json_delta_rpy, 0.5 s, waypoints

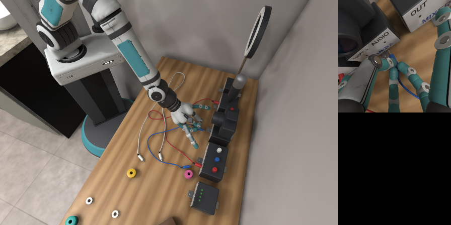R 637 342 54, 55 43 -71, -56 -44 -70, 6, tips 0 -8 144, 98 -32 140, 9 8 146, -9 9 146, -97 -32 141. Camera 868 65 719, -46 27 -85, 51 86 -1

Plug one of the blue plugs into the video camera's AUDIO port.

{"arm": {"position": {"x": 16.9, "y": 11.9, "z": -1.0}, "rotation": {"roll": -0.5, "pitch": 0.2, "yaw": 0.0}, "grip": 0.00, "thumb": {"thumb_x": 0.0, "thumb_y": 0.1, "thumb_z": 0.0}, "index": {"index_x": 0.1, "index_y": 0.0, "index_z": 0.0}, "middle": {"middle_x": -3.4, "middle_y": -0.2, "middle_z": -0.9}, "ring": {"ring_x": 3.3, "ring_y": -0.5, "ring_z": -0.7}, "little": {"little_x": 0.2, "little_y": 0.0, "little_z": 0.1}}}
